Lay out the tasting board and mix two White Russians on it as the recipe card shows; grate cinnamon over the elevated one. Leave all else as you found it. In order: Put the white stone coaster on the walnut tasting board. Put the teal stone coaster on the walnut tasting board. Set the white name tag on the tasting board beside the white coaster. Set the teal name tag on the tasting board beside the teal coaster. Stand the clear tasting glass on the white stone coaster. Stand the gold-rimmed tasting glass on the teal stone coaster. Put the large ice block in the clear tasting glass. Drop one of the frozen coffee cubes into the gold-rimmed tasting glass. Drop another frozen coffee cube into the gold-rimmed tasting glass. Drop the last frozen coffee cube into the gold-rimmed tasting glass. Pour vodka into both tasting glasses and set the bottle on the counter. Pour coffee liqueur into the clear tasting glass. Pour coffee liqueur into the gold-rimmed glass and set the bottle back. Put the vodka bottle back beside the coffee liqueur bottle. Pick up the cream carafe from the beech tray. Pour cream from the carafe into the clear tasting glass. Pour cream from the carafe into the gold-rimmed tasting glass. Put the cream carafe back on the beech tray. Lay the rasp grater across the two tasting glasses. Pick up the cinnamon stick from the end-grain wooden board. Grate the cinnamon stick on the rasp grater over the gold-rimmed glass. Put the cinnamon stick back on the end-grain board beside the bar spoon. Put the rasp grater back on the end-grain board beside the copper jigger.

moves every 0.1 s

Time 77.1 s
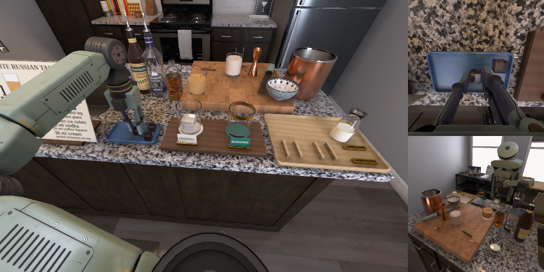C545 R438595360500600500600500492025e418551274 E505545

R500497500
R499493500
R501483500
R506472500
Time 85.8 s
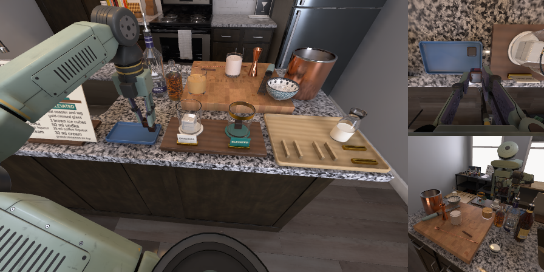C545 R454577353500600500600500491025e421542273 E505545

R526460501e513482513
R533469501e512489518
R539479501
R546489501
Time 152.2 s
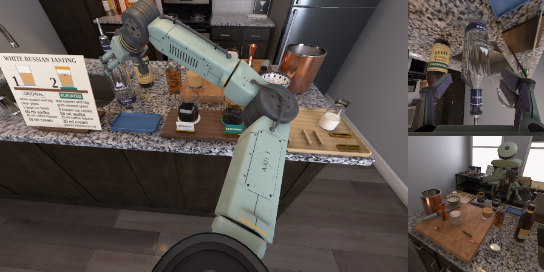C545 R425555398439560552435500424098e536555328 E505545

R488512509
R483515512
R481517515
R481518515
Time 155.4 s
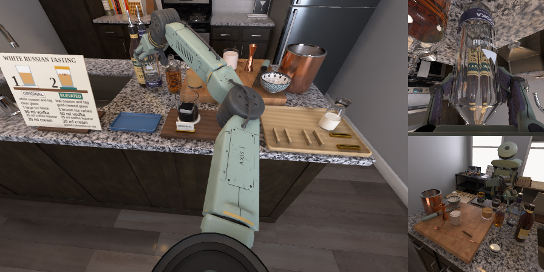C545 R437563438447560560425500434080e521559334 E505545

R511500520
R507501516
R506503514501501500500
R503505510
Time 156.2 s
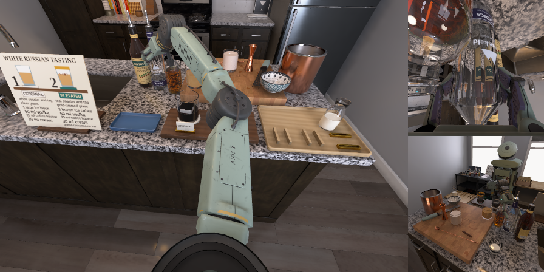C545 R442567448449560561423500436080e514561336 E505545

hold
hold
hold
R500500499500500500518
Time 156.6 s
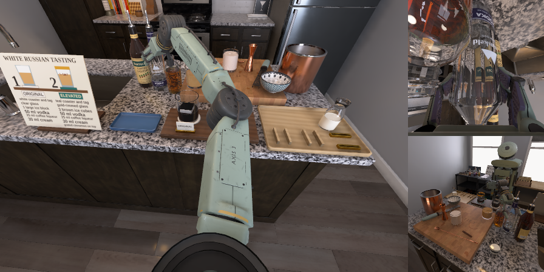C545 R442567448449560561423500436080e515562336 E505545

Re501496500
R500500500
hold
hold
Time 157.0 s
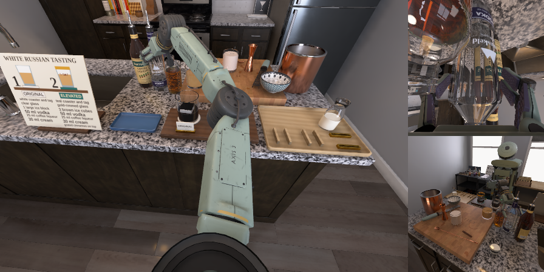C545 R442567448449560561423500436098e515561336 E505545

hold
R500500499
R501499499
R504495495
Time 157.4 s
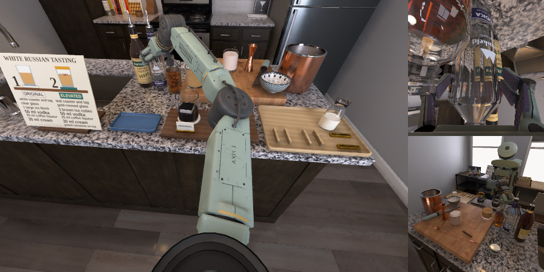C545 R442567447449560561423500436098e515561336 E505545

R509489490
R514482484
R517476479
R519471477
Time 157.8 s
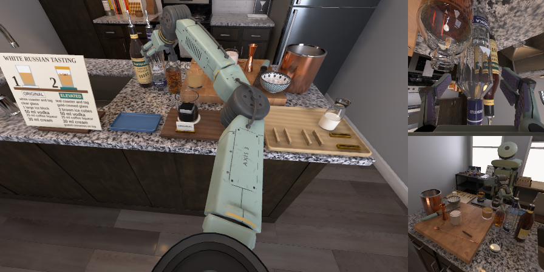C545 R447560441449560562423500436098e524558333 E505545

R520466476
R518468479499500500500e518483489
R513475484e513484490
R508485490e507491495
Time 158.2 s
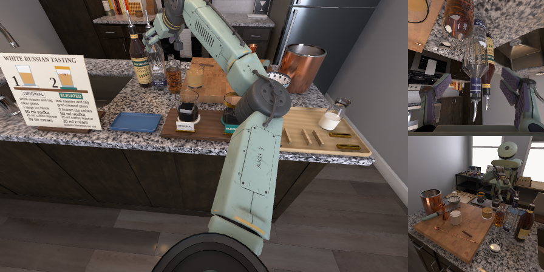C545 R454547433449560562423500436098e532552329 E505545

hold
hold
R499500501
hold
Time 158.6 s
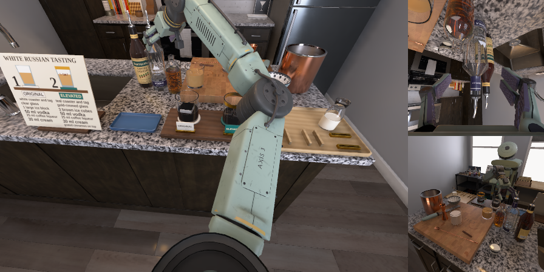C545 R455546432449560561423500436098e532552329 E505545

B499498500
B495493500
B489485500
B483477501
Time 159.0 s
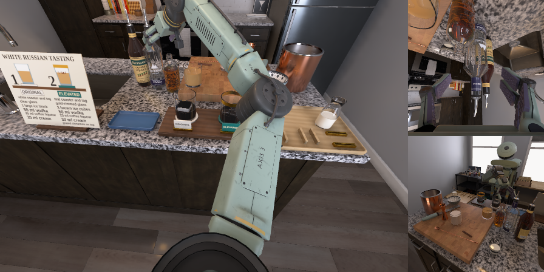C545 R455546432449561561423500436098e533551328 E505545

B478470501
B474464501
B472461501
B471461501
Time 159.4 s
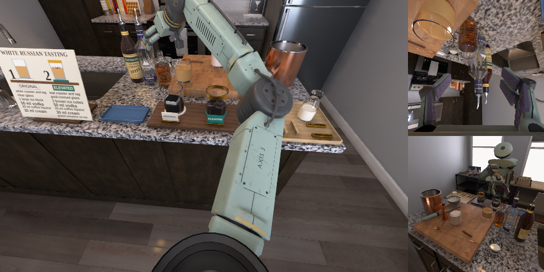C545 R455546432449560561423500436098e532551329 E505545

B471461501
B473462501
B476467500
B480473500
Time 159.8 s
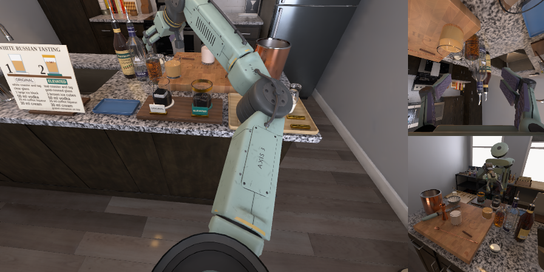C545 R455546432449560561423500436098e532551329 E505545

B486480500
B492488501
hold
hold
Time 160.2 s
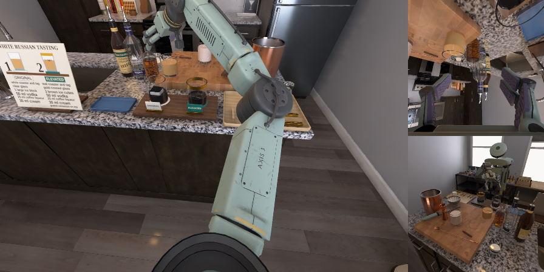C545 R455546432449560561423500436098e532552329 E505545

R509506501502499493477 B500500500
R524511501504498486500
R542516501507497477500
R552520500508495470500e522490486
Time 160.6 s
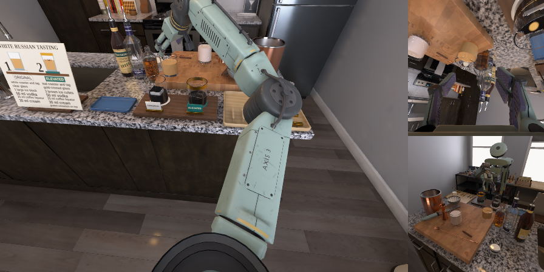C545 R467551432463566565428523434079e536551327 E505545

R559521499508494466500
R560518496506493466500
R561517493504493466500e523489482
R562515490503493465500e523486479
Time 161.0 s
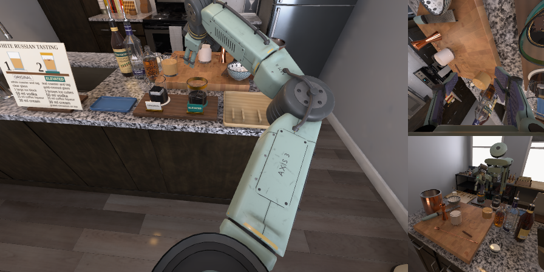C545 R492559430490572568456559432075e546547320 E505545

R563514487501493465500e523495482
R561513485500493465500e523500483
R559513483498493466500e523501482
R561512479497493465500e524502480
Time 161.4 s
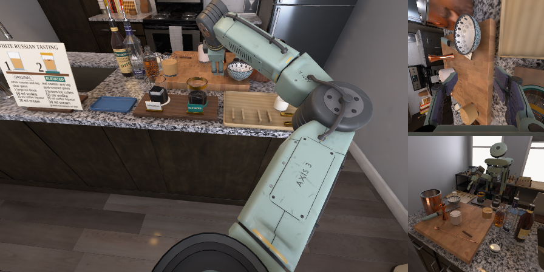C545 R518564423519570569498571429075e556545312 E505545

R560512476495493465500e524503478
R556513474494494466500e524506478
R555515471492494465500
R552516469491494466500e523504474
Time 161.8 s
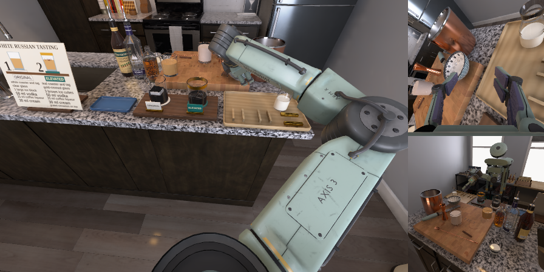C545 R542570412546559566537555425075e567547301 E505545

R549519466490495467500e521502472
R547523462489496467500e521505471
R542526460488497469500e519505471
R536528462488497472500
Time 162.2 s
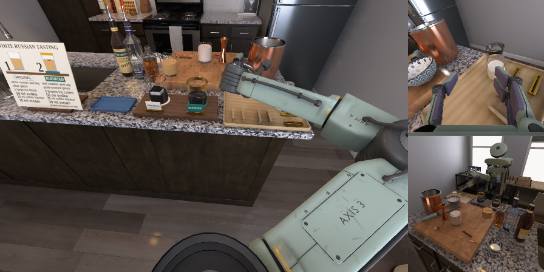C545 R561580396566543562561519423075e576548289 E505545

R526524470490498478500
R517517479493499485500
R509510488496500492500
R504505495498501497500
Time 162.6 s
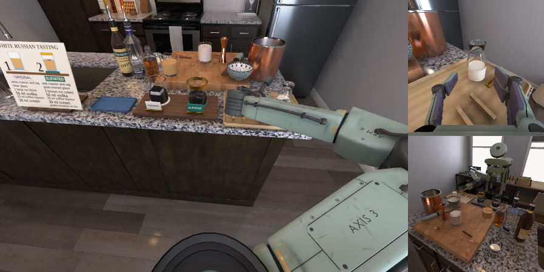C545 R567586388572535560564501423075e579547282 E505545

R501502498
hold
R500500500500500500500
hold
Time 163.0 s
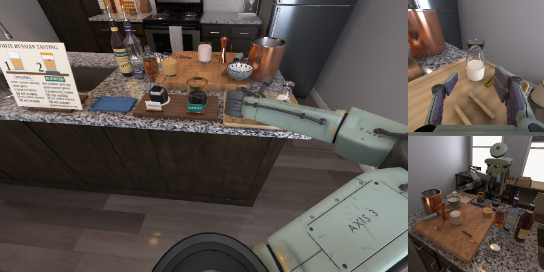C545 R567586388573534559563500423075e579547282 E505545

hold
Re503509501
R499500500e507523502
Re510535502
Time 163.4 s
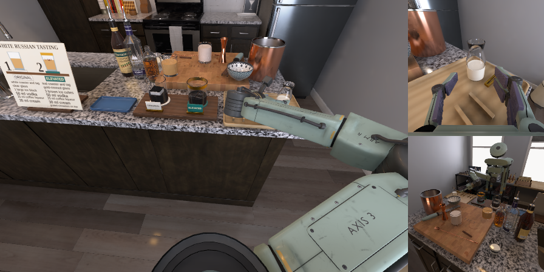C545 R567586388573535559563500423075e580551283 E505545

Re509538502
Re507539503
Re505538503
Re502540505
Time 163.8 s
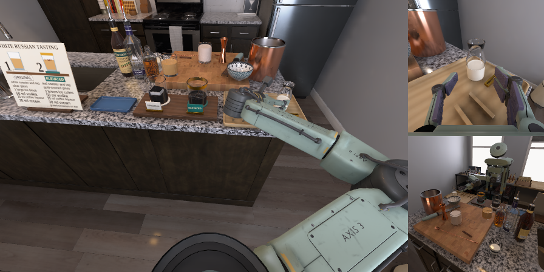C545 R567586388573535559563500423075e583567284 E505545

Re501540505
hold
Re499510502
hold
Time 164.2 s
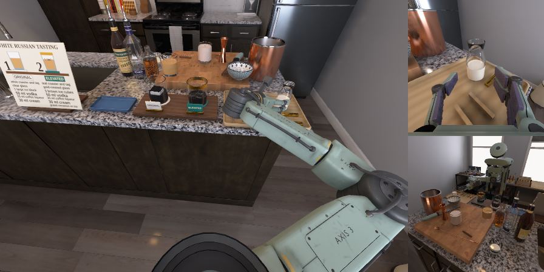C545 R567586388573535559563499423075e583577285 E505545

hold
hold
R504502503
R509504508
